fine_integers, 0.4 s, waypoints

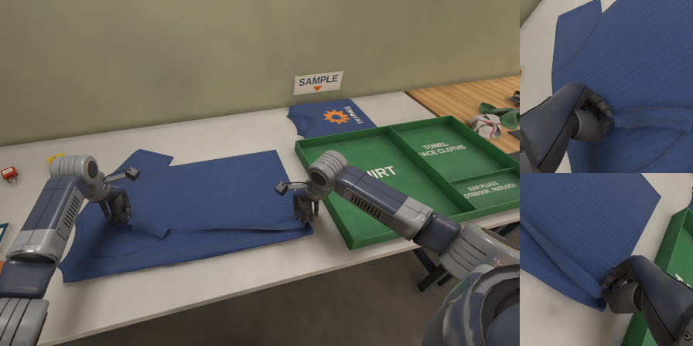R 489 -255 32, -37 0 -93, 93 -1 -37, 0, tips 14 51 120, 22 59 126, 3 58 125, -12 51 122, -28 54 109. L 624 244 38, -37 0 -93, -93 1 37, 0, tips 14 -47 121, 20 -58 125, 4 -57 125, -12 -53 122, -27 -55 109. Base. Head -15 45. Camera 113 -21 659, 68 -18 -71, -26 -97 0
48924,-25529,3244,-20220,-19998,3880,0,1398,5096,11973,2186,5882,12592,270,5802,12506,-1220,5140,12168,-2774,5408,10915,62428,24447,3805,20040,-20242,-3872,0,1360,-4750,12058,2031,-5832,12511,391,-5722,12493,-1224,-5285,12163,-2715,-5469,10940,0,0,0,-2632,7841

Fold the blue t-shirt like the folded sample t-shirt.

48961,-25600,2853,-19664,-19459,4723,0,2031,7766,10192,1967,3461,11475,459,4660,12005,-1221,5134,12169,-2770,5356,10916,61562,24374,3106,19527,-19714,-4743,0,2046,-7736,10152,1988,-3634,11514,447,-4672,11940,-1225,-5279,12165,-2704,-5468,10941,-5,1,0,-2637,7839
